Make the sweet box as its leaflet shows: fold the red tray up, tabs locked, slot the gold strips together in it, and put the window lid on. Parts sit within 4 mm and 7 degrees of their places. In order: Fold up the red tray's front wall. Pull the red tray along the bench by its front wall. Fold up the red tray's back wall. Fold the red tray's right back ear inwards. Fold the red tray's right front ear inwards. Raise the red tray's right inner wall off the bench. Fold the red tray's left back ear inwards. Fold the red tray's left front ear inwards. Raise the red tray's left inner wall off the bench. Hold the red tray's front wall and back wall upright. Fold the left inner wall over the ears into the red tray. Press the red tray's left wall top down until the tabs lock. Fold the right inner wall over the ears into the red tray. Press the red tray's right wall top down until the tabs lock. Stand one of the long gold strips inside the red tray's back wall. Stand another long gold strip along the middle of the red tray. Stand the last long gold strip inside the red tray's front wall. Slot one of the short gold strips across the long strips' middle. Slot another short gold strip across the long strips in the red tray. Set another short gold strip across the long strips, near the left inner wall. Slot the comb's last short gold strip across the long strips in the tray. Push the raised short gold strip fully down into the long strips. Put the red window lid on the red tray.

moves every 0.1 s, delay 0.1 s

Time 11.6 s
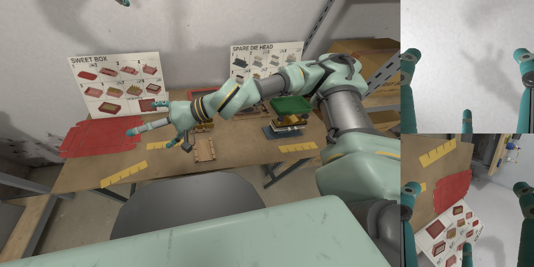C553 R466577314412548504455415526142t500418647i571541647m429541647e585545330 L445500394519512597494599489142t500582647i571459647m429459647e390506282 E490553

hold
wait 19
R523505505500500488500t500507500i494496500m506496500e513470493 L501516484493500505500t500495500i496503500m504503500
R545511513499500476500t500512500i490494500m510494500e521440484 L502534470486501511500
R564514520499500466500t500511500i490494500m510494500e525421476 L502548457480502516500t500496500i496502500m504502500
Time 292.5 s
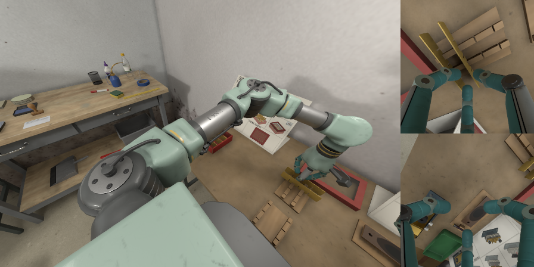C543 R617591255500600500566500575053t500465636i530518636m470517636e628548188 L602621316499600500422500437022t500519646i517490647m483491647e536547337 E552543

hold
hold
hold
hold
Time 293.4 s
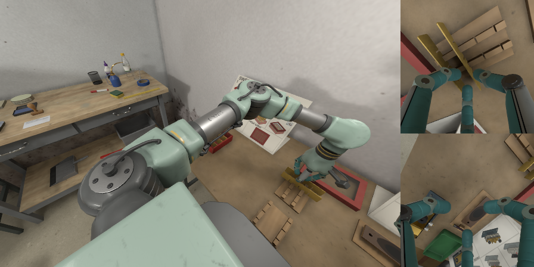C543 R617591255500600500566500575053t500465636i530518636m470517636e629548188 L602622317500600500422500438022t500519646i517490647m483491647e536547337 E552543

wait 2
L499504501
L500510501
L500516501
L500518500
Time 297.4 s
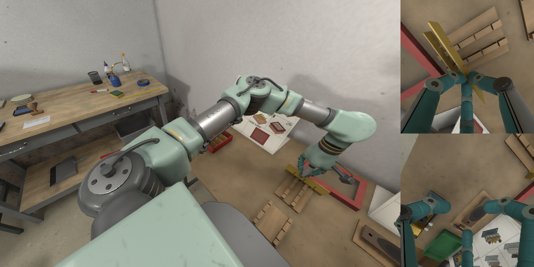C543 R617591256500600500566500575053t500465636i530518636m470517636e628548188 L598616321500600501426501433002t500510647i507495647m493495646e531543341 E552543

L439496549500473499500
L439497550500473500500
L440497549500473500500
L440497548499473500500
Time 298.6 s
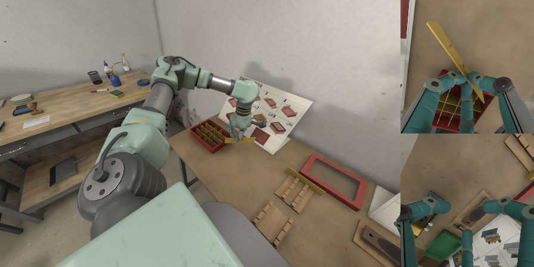C543 R618591255500600500566500575053t500465636i530518636m470517636e629548188 L541614368502600501508501400002t500509647i507495647m493495647e471538363 E552543

L441497548500473499500
L440497548499473499500
L440497548499473500500
L440497548499473500500
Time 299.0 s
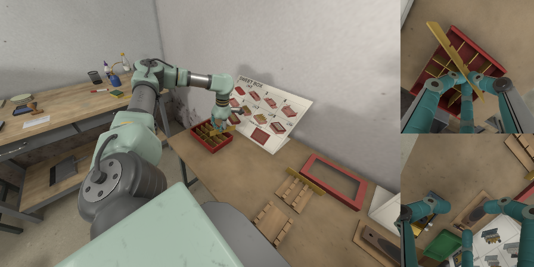C543 R618591255500600500566500575053t500465636i530518636m470517636e629548188 L522614385504600500538499407002t500509647i507495647m493495647e454541362 E552543

L443499546500474500500
L452510538500478500500
L464522527500484500500
L479522515500490500500
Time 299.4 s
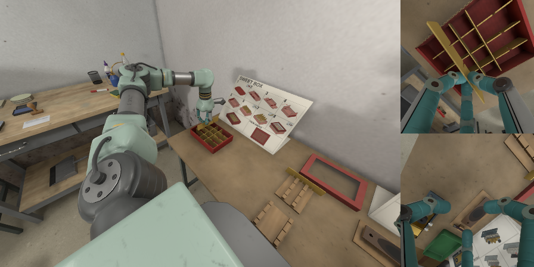C543 R618591255500600500566500575053t500465636i530518636m470517636e629548188 L505616398504600500561498420001t500509647i506495647m493495647e445544360 E552543

hold
hold
L500499499501500500500
hold
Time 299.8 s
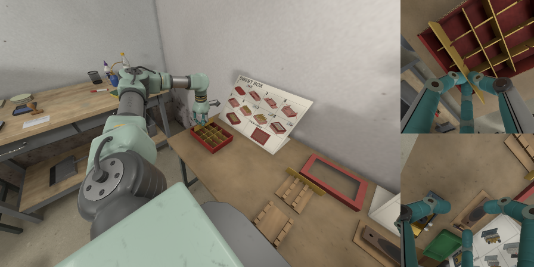C543 R618591255500600500566500575053t500465636i530518636m470517636e629548188 L503620400504600501564498423001t500509647i506495647m493495647e444546360 E552543

hold
L502499496502501501500
L504500494503501501500
L505502494
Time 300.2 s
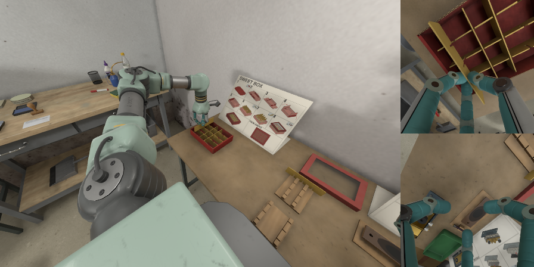C543 R618591255500600500566500575053t500465636i530518636m470517636e629548188 L504620400503600502563500423001t500509647i506495647m493495647e444546360 E552543

L503503496
L501505497
L500506498
L500508499
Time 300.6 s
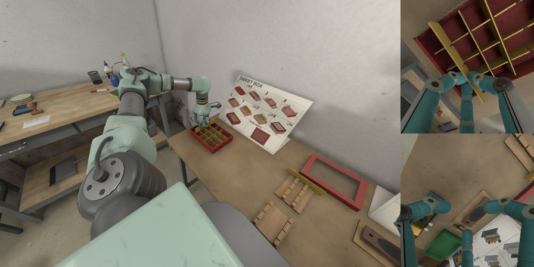C543 R618591255500600500566500575053t500465636i530518636m470517636e629548188 L504622399503600503563501422001t500509647i506495647m493495647e444546360 E552543

L500510499
L500511499
L500509498
L500506498
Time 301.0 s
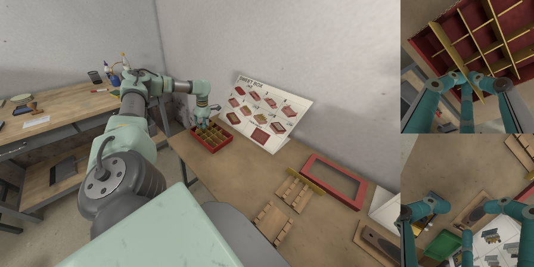C543 R618591255500600500566500575053t500465636i530518636m470517636e629548188 L504626399503600503563501422001t500509647i506495647m493495647e445548360 E552543

L499505498
L499504499
L499504499
L499504499500500501500
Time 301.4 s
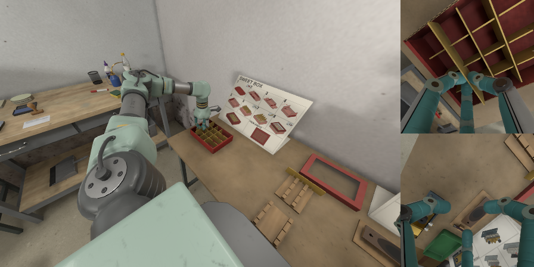C543 R618591256500600500566500575053t500465636i530518636m470517636e629548188 L504627399503600504563501422001t500509647i506495647m493495647e445548361 E552543

hold
hold
hold
hold
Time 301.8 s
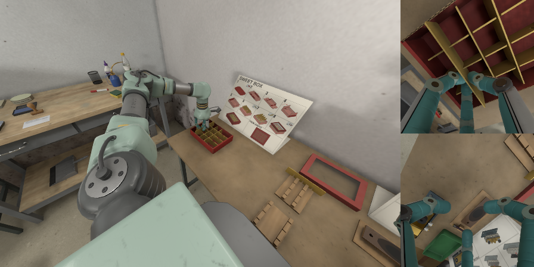C543 R618591256500600500566500575053t500465636i530518636m470517636e629548188 L504629399502600503563501422001t500509647i506495647m493495647e446548361 E552543

hold
hold
hold
Lt500497499i498502499m502501499
Lt500499500i499501500m501500500
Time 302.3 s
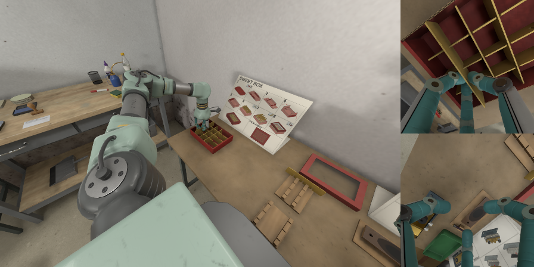C543 R618591256500600500566500575053t500465636i530518636m470517636e629548188 L504629399502600503563501422001t500509647i506495647m493495647e446548361 E552543

Lt500501500i501500500m499500500
Lt500502500i502499500m498499500
Lt500504500i503498500m497499500
Lt500504500i504498500m496498500
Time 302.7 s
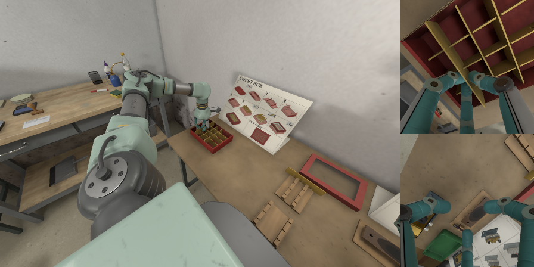C543 R618591256500600500566500575053t500465636i530518636m470517636e629548188 L504629399502600503563501422006t500512647i508493647m491494647e446548361 E552543

Li504498500m496498500
Li503500500m497499500
Lt500500499
Lm499501500
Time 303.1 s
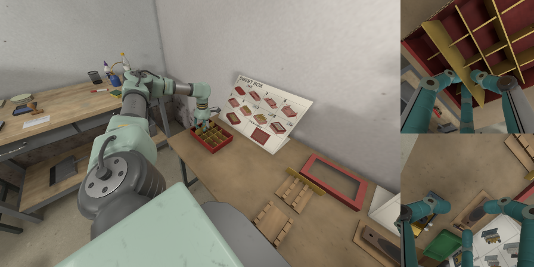C543 R618591255500600500566500575053t500465636i530518636m470517636e629548188 L504629399502600503563501422012t500514647i511492647m488492647e446548361 E552543

hold
Li501500500
hold
L500495498
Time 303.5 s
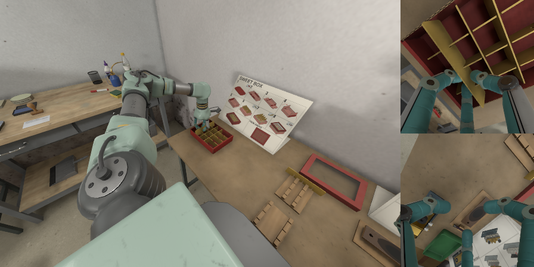C543 R618591255500600500566500575053t500465636i530518636m470517636e629548188 L504629399502600503563501422012t500514646i511493647m488493647e446548361 E552543

L500491498i502500500m499500500
L500480498
L500473499i501500500
L500476499
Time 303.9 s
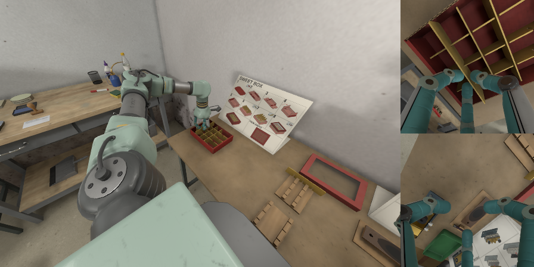C543 R618591255500600500566500575053t500465636i530518636m470517636e629548188 L504624399502600504563501422013t500514646i513493647m487493647e445547360 E552543

Li499500500
L499494498m501500500
hold
hold
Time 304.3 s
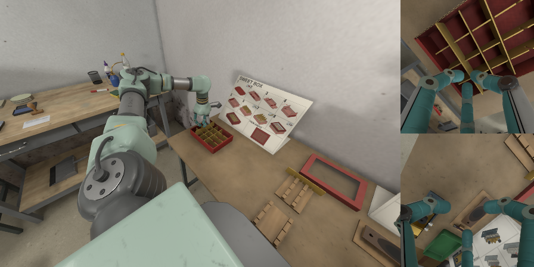C543 R618591255500600500566500575053t500465636i530518636m470517636e629548188 L504621399502600503563501422012t500514646i512493647m488493647e444546360 E552543

hold
hold
L500498498
L501498497
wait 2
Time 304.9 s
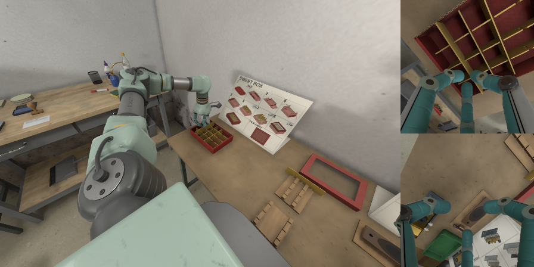C543 R618591255500600500566500575053t500465636i530518636m470517636e629548188 L504621399502600503563501422012t500514646i512493647m488493647e444546360 E552543

L500498498
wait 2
L509481491500504500500t500505500i505498500m495498500e507489501
L521467483500509500500
L538466471500516500500i504498500
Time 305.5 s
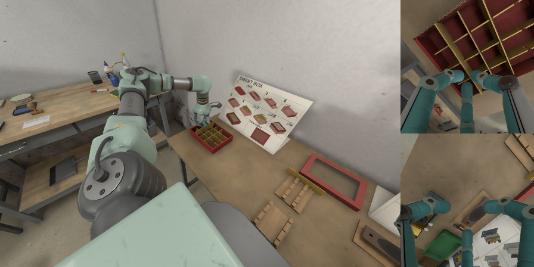C543 R618591255500600500566500575053t500465636i530518636m470517636e629548188 L506619398502600503562501421016t500517646i514492647m486492647e445544360 E552543

L549479463500521501500
L557492457500524502500
L559497456500526502500
L560498455500526501500
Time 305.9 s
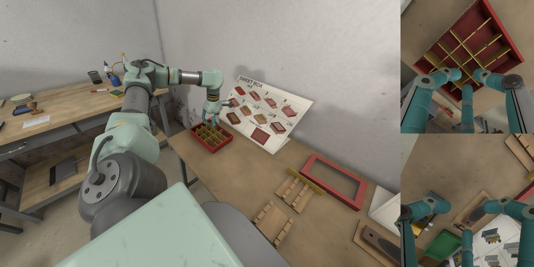C543 R618591255500600500566500575053t500465636i530518636m470517636e629548188 L521612387502600503542502409022t500519646i516491647m483491647e456539362 E552543

L560498454500526501500
L560499454500526500500
L560498454500526500500
L560499455499526500500
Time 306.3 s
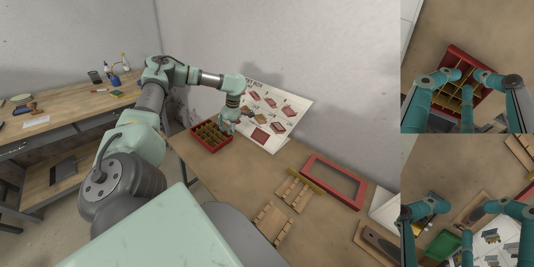C543 R618591255500600500566500575053t500465636i530518636m470517636e629548188 L541612372501600503514503401022t500519646i517491647m483491647e473537363 E552543

L560498455499526501500
L560499455499526501500
L560498454500526501500
L559499455500526500500
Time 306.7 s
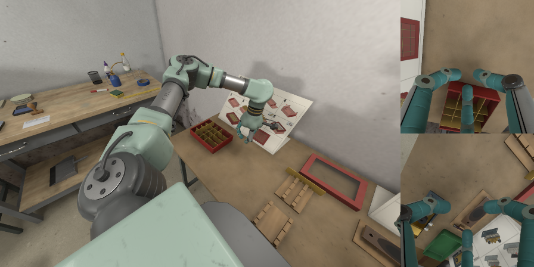C543 R618591255500600500566500575053t500465636i530518636m470517636e629548188 L560612358501600501484502401022t500519646i517491647m483491647e494537360 E552543

L560498455500526500500
L559499455499526500500
L560498455499526500500
L559499455500526500500
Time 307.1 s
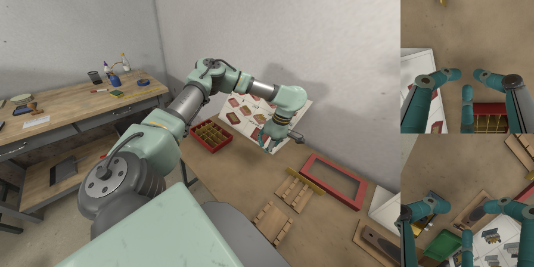C543 R618591255500600500566500575053t500465636i530518636m470517636e629548188 L580612344500600501456501410022t500519646i517491647m483491647e514539352 E552543

L559499455500526500500
L559501455500526500500
L556505457500525500500
L543517466499519499500
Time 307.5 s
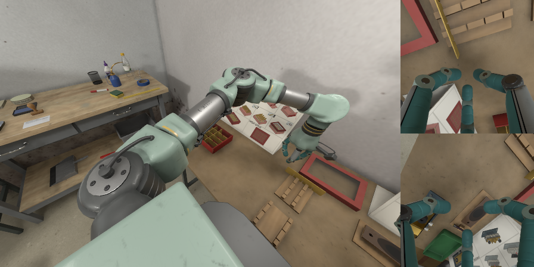C543 R617591255500600500566500575053t500465636i530518636m470517636e629547188 L600612330499600500432500427022t500519646i517491647m483491647e533543339 E552543

L528528477500513499500
L513526489
hold
L500504500500501499500
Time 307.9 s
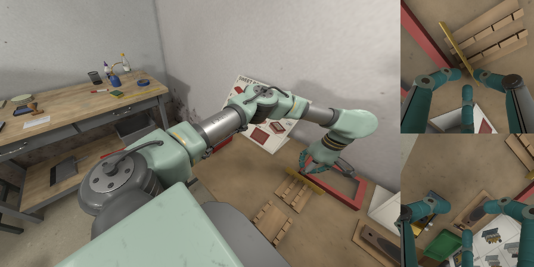C543 R617591255500600500566500575053t500465636i530518636m470517636e628547188 L609620322500600500422500438022t500519646i517491647m483491647e540550332 E552543

hold
hold
hold
L497505501
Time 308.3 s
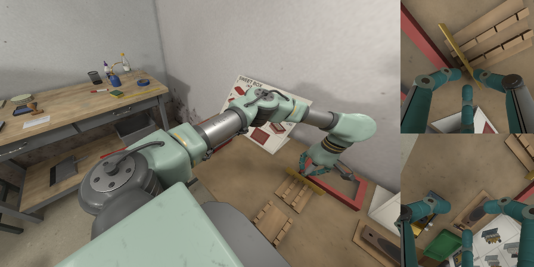C543 R617591255500600500566500575053t500465636i530518636m470517636e629548188 L610621322500600500422500438022t500519646i517491647m483491647e540550332 E552543

L497512502
L497518502
L498519501
L498517500
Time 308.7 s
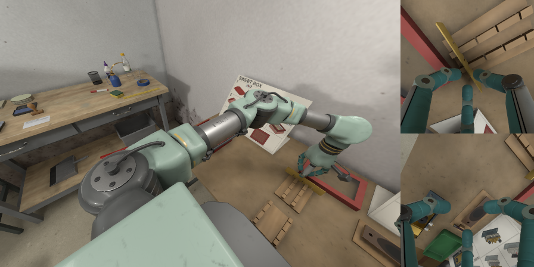C543 R617591255500600500566500575053t500465636i530518636m470517636e629548188 L610624323500600500422500438022t500519646i517491647m483491647e540552332 E552543

L498514500
L498508500
hold
hold
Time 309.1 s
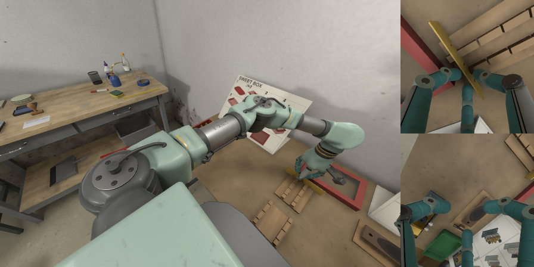C543 R617591255500600500566500575053t500465636i530518636m470517636e628548188 L609630323500600500422500438022t500519646i517491647m483491647e540556331 E552543

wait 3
L497499501
L497499502
hold
hold
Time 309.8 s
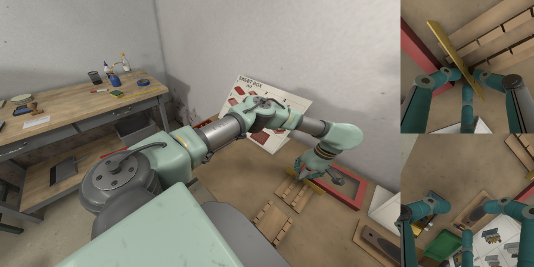C543 R617591255500600500566500575053t500465636i530518636m470517636e628548188 L609630323500600500422500438022t500519646i517491647m483491647e540556332 E552543

L498498500
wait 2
Lt500496500i496503500m505503500
hold
Lt500496500i495503500m505503500
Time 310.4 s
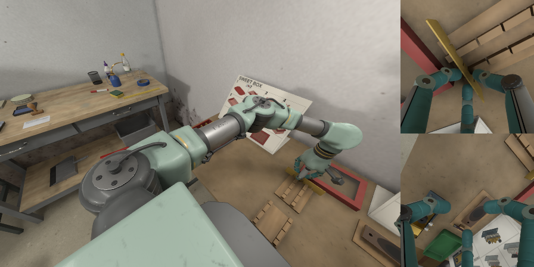C543 R617591255500600500566500575053t500465636i530518636m470517636e629548188 L609630323500600500422500438016t500516646i514492647m486492647e540556332 E552543

Lt500496500i495502499m506503499
Lt500496501i495502500m505503500
Lt500496500i496502500m505503500
Lt500495500i496502500m505503500
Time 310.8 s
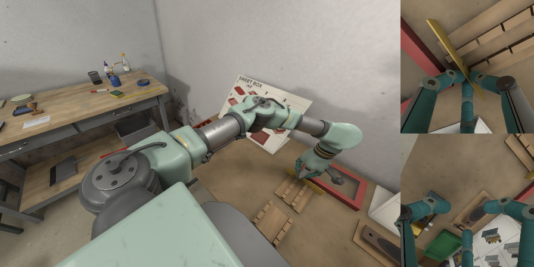C543 R617591255500600500566500575053t500465636i530518636m470517636e629548188 L609630323500600500422500438005t500512647i509495647m492495647e540556332 E552543

Lt500499500i495503500m501501500
Lt500499500i497502500m502501499
Lt500495497i496503497m506504496
hold
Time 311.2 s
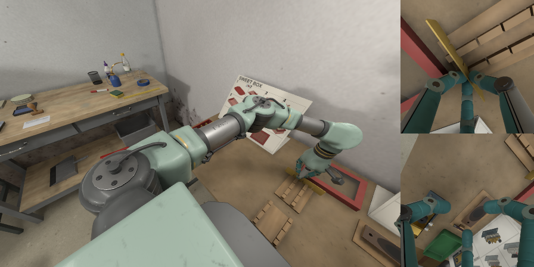C543 R617591255500600500566500575053t500465636i530518636m470517636e629548188 L609630323500600500422500438002t500511647i507496647m493496647e540556332 E552543

Lt500494498i496503497m507504497
L498498500
L498495500m506504497
L498490500
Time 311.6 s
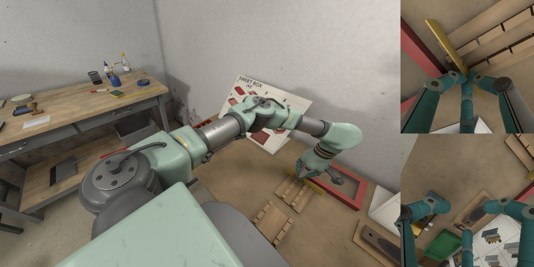C543 R617591255500600500566500575053t500465636i530518636m470517636e629548188 L609630323500600500422500438001t500510647i507495647m494496648e540556332 E552543

L498483500
L498474500
L498463500
L498461500
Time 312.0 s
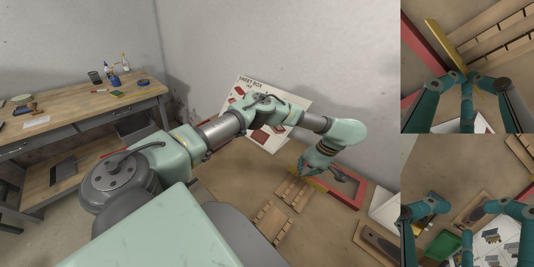C543 R617591255500600500566500575053t500465636i530518636m470517636e628548188 L609623323500600500422500438001t500510647i507495647m494496648e539552333 E552543

L498471499
hold
hold
hold
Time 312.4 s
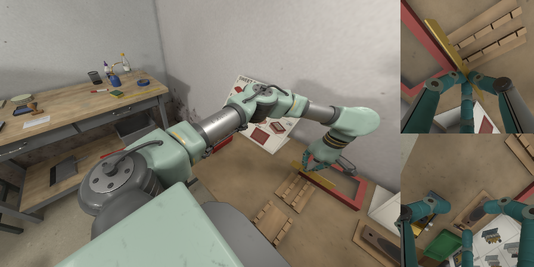C543 R617591255500600500566500575053t500465636i530518636m470517636e629548188 L609616323500600500422500438001t500510647i507495647m494496648e539548333 E552543

hold
L478498513500489500500i495504497m505505497e485493516
L457497525500479500500e466485533
L439496537500470500500e449482546
L433496540499467500500
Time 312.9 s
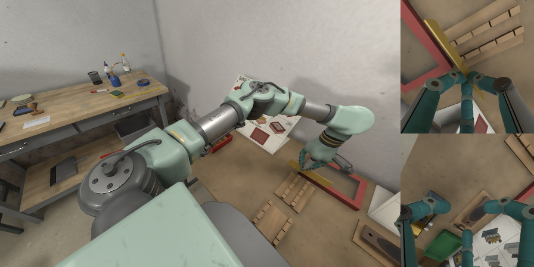C543 R617591256500600500566500575053t500465636i530518636m470517636e628548188 L602616328500600501430501428001t500510647i507496647m494496648e530544342 E552543

L432496540499466500500
L433496540499466500500
L434496539499467501500
L434497539499467501500
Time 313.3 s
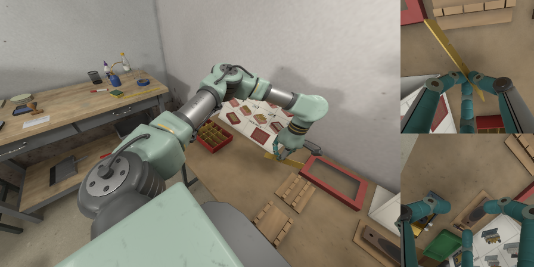C543 R618591255500600500566500575053t500465636i530518636m470517636e629547188 L581615341501600500462500408001t500510647i507496647m494496648e510538354 E552543

L434497539499467501500
L434497540499466501500
L434496539499467501500
L434496539499467501500
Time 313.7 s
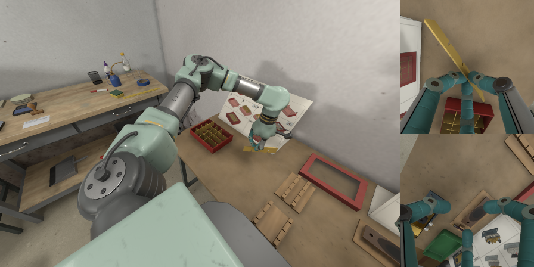C543 R618591255500600500566500575053t500465636i530518636m470517636e629547188 L562614352500600499494499400001t500510647i507496647m494496648e494536360 E552543

L434496539500467501500
L434496539500467501500
L434496539500467501500
L437498538500468501500
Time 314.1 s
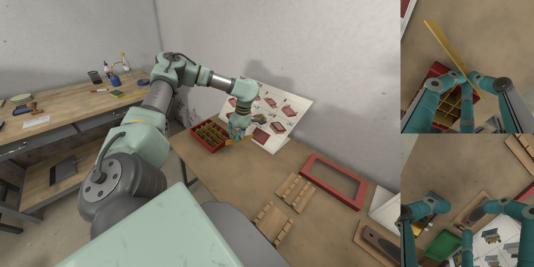C543 R618591255500600500566500575053t500465636i530518636m470517636e629547188 L539613367500600498535498406001t500510647i507496647m494496648e468536363 E552543

L447511531500473501500
L460522523500480501500
L477522512500488501500
L489513505
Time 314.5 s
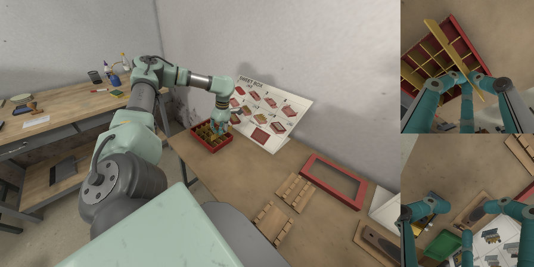C543 R618591255500600500566500575053t500465636i530518636m470517636e629548188 L522617377500600498561498421001t500510647i507496647m494496648e456540362 E552543

hold
hold
L500498498t500495497i496504498m504505497
hold
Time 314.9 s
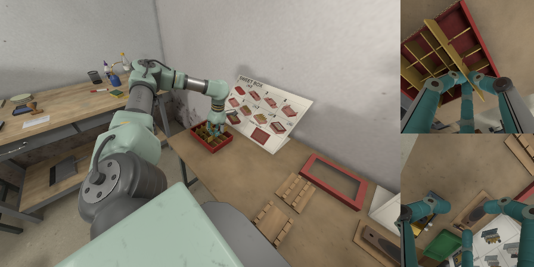C543 R618591255500600500566500575053t500465636i530518636m470517636e629547188 L520620378500600498563499423001t500510647i507496647m494496648e455540362 E552543

hold
hold
L502498498
hold
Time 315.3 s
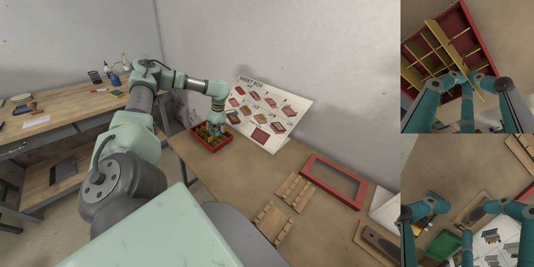C543 R618591255500600500566500575053t500465636i530518636m470517636e629547188 L521620378500600498563499423001t500510647i507496647m494497648e455540362 E552543

L502498497
hold
hold
hold
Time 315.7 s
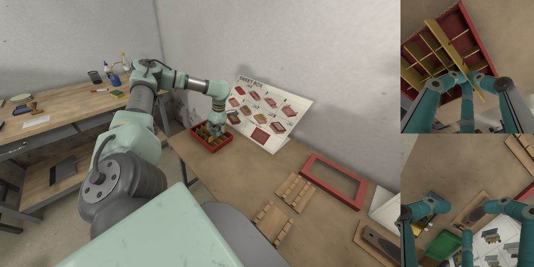C543 R618591255500600500566500575053t500465636i530518636m470517636e629547188 L521619377500600498563499423001t500510647i507496647m494497648e455540362 E552543

L499500499501501500500
L499502499502502501500
L499504499
L500505499
L500505499
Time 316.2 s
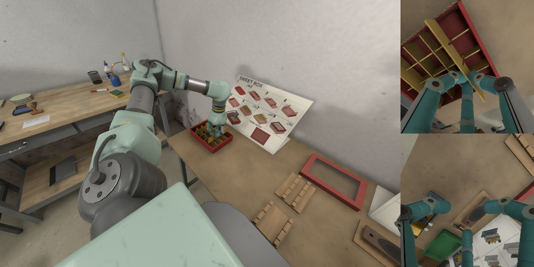C543 R618591255500600500566500575053t500465636i530518636m470517636e629547188 L521621377499600500562500421001t500510647i507496647m494497648e456540362 E552543

L500506499
L500508499
L499511499
L499511499
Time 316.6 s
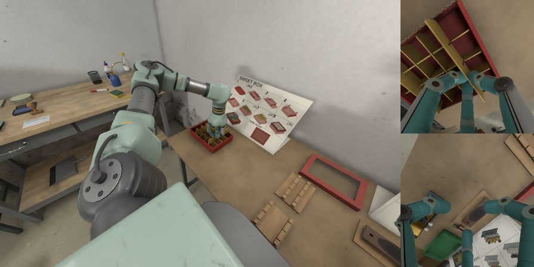C543 R618591255500600500566500575053t500465636i530518636m470517636e629547188 L521624378499600500562500421001t500510647i507496647m494497648e457542363 E552543

L499510498
L500507498
L500505498
L500504499
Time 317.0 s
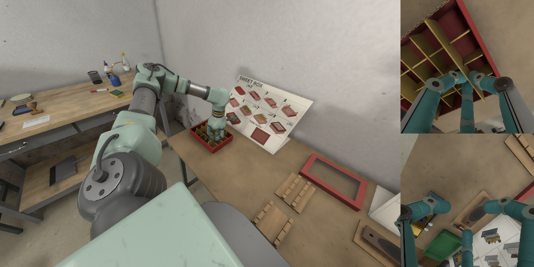C543 R618591255500600500566500575053t500465636i530518636m470517636e629547188 L521627377499600500562500421001t500510647i507496647m494497648e457543363 E552543

L500503499
hold
hold
hold
